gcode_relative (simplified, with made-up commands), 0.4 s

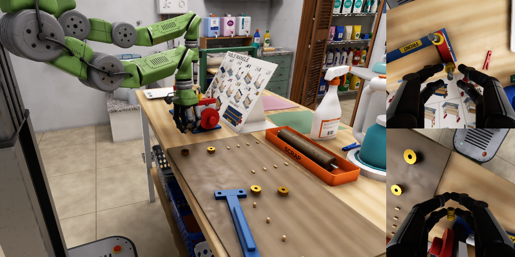R 460 -43 51, 1 -10 -99, -41 91 -10, 0, tips 19 -6 146, 18 6 146, -18 15 146, -18 -14 147. L 598 259 155, -1 2 -100, 35 94 1, 27, tips 18 21 146, 18 -22 146, -18 -21 146, -18 21 147. Base. Camera 147 -877 443, 34 85 -40, 93 -38 -1

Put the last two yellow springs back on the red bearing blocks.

T1 G91 G1 X13.7 Y-58.8 Z5.6 A-13.3 B1.9 C17.2 S0.0
T2 G91 G1 X0.0 Y0.0 Z0.0 A0.0 B0.0 C0.0 S26.7
